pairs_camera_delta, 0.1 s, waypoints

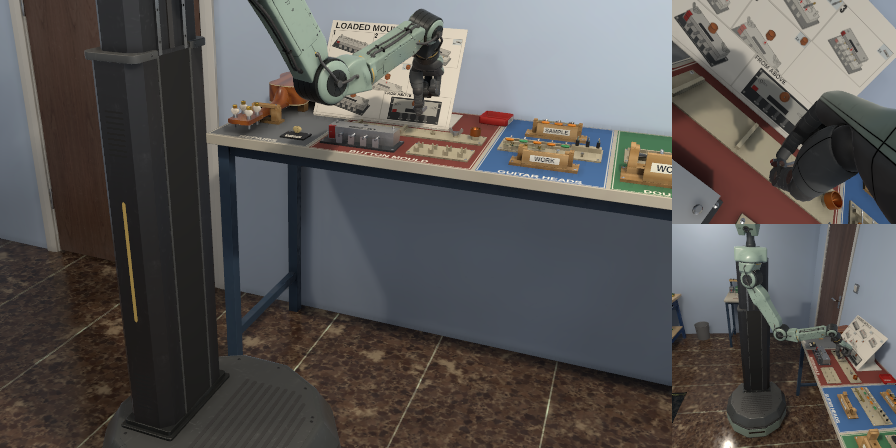R 226 -313 1917, -1 92 40, 26 -38 89, 1, tips 19 42 148, 21 71 149, 8 53 77, -13 51 68. Base. Camera 555, 2 -92 -40

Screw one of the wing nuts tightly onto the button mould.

position x=-40 y=+11 z=-28 rotation rx=+0.3 ry=-15.7 rz=-6.1 grip=-1 thumb thumb_x=+2 thumb_y=+16 thumb_z=-6 index index_x=+3 index_y=-16 index_z=-6 middle middle_x=+0 middle_y=+0 middle_z=+0 ring ring_x=+0 ring_y=+0 ring_z=+0 | base forward=+0 left=+0 turn_left=+0.0
